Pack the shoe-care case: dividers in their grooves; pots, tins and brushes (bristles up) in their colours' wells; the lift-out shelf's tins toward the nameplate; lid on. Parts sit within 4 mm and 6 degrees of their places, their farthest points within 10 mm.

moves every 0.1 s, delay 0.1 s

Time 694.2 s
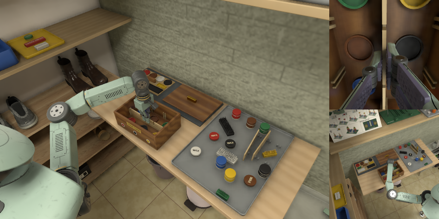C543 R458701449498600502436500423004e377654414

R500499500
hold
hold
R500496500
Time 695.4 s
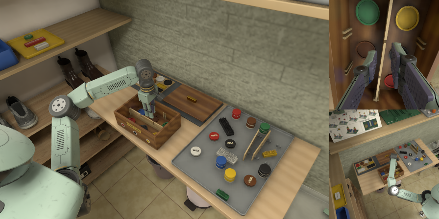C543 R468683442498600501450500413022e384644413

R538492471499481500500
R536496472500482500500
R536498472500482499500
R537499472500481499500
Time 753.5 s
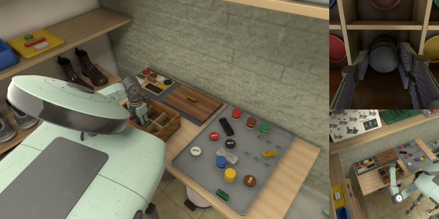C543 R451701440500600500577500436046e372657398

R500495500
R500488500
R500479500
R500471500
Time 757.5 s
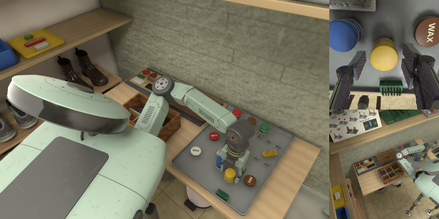C543 R548702368500600500577500436056e487644434

hold
R500502500
hold
R500500500500500500476
hold
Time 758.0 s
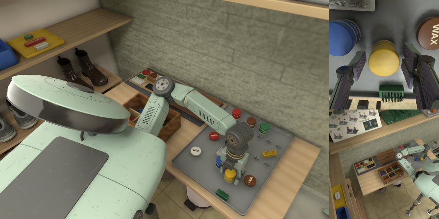C543 R548705368500600500577500436056e487645435

hold
hold
hold
hold
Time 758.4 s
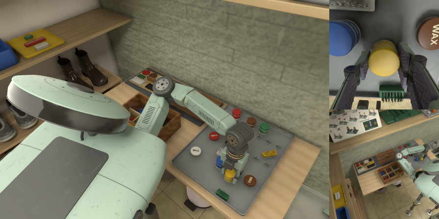C543 R548705368500600500577500436041e487645435

hold
hold
hold
hold
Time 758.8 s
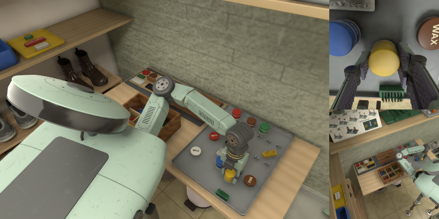C543 R548705368500600500577500436041e487645435

R500493500
R500483500
R500470500
R498461502e495487496
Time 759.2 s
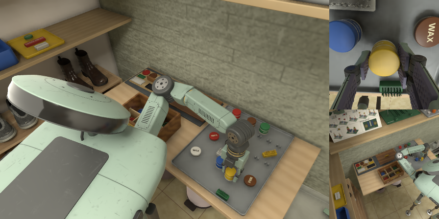C543 R548700368500600500577500436041e487643434

R489460511e484490502
R478467522
R469476530
R465485533
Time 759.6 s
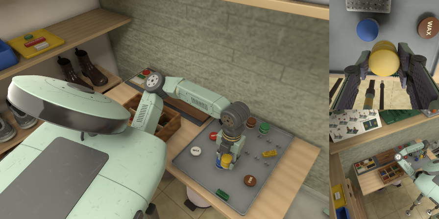C543 R542684374501600500577499436041e479639435

R463490535
R463492536e454515514
R462493537
R463494536e448508504
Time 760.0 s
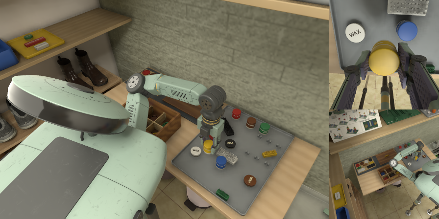C543 R526680389501600500577499436041e459643442

R461493536e440499497
R461493534e438493489
R460493534e439498487
R460493533e443499483
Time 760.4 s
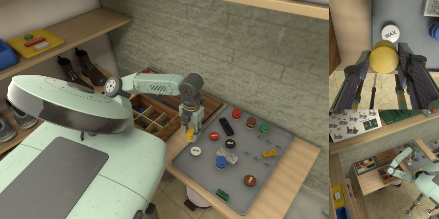C543 R509677404501600500577500436041e434644441

R459493531e443496477
R457493529e445495472
R456493527e448496468
R455493525e451495464
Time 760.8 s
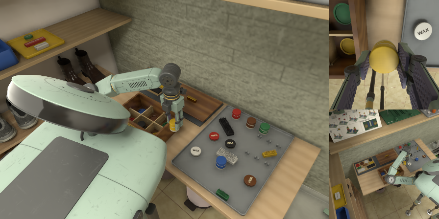C543 R491674417501600500577500436041e410644431

R454493521500500501500e455497462
R455495517e458496459
R467508510e471503471
R480520506e479504479
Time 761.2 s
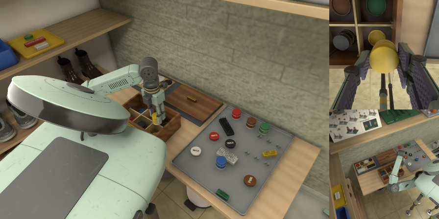C543 R472672425501600500577500436041e390643415

R492520502e489500486
R498513501e494496490
R500506500e498497495
hold
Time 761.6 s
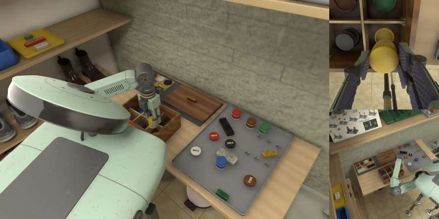C543 R469679426500600500577500436041e384643408

hold
hold
R500506499
R500515499
R500527500
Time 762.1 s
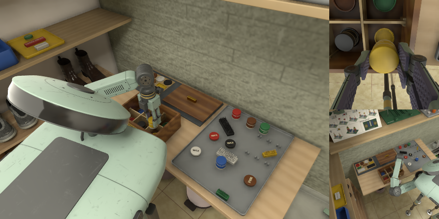C543 R469680426500600500577500436041e384643408

R500535500
R500535500
R500530500
R499522500
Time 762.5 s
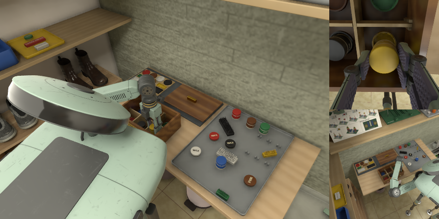C543 R469693426500600500577500436041e382649409

R500514500
R500509500
R500508500
hold
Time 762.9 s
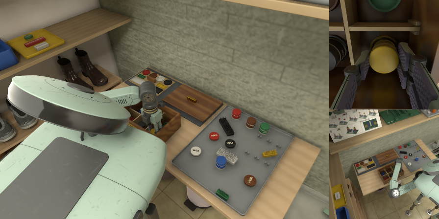C543 R469700426500600501577500436041e381652409

R500503499
hold
hold
R500501499
R500500499499500500510
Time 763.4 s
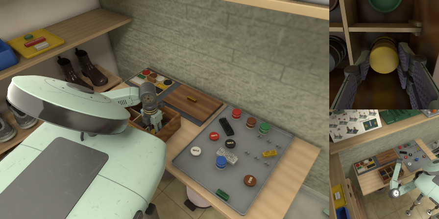C543 R469701426500600501577501436041e381652409

R500500499499500500505
hold
hold
R500498500
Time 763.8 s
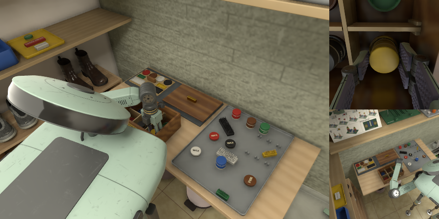C543 R469701426500600500577500436046e381652409

R500494500
R500489500
R500480500
R500472500
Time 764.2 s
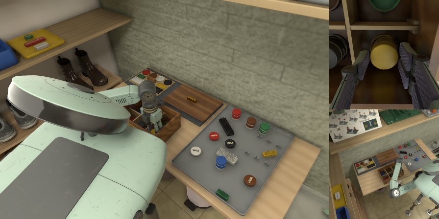C543 R469698426500600500577500436046e381651409

R500464500
R503461500
R516463497
R532471493500500500514
